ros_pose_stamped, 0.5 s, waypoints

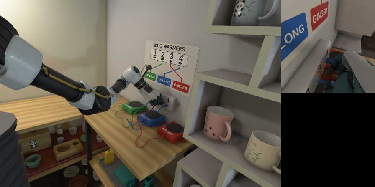R 478 -656 116, 30 -43 -85, -82 -57 0, 4, tips 16 33 107, 18 59 109, 7 45 62, -10 43 55, -22 42 51. Base. Camera -314 -447 472, 93 -12 -35, -10 -99 8
pose: {position: {x: 0.4778, y: -0.6564, z: 0.1160}, orientation: {x: 0.851, y: -0.448, z: 0.243, w: 0.128}}
gripper: {position: 0.0038}
thumb: {thumb_x: 0.0162, thumb_y: 0.0331, thumb_z: 0.1065}
index: {index_x: 0.0184, index_y: 0.0590, index_z: 0.1087}
middle: {middle_x: 0.0067, middle_y: 0.0449, middle_z: 0.0625}
ring: {ring_x: -0.0101, ring_y: 0.0431, ring_z: 0.0553}
little: {little_x: -0.0218, little_y: 0.0420, little_z: 0.0506}
base: {forward: 0.0000, left: 0.0000, turn_left: 0.000}

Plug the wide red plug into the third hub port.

pose: {position: {x: 0.4826, y: -0.6625, z: 0.1150}, orientation: {x: 0.838, y: -0.444, z: 0.280, w: 0.146}}
gripper: {position: 0.0000}
thumb: {thumb_x: 0.0201, thumb_y: 0.0511, thumb_z: 0.0964}
index: {index_x: 0.0217, index_y: 0.0406, index_z: 0.0964}
middle: {middle_x: 0.0067, middle_y: 0.0449, middle_z: 0.0632}
ring: {ring_x: -0.0103, ring_y: 0.0436, ring_z: 0.0556}
little: {little_x: -0.0214, little_y: 0.0421, little_z: 0.0508}
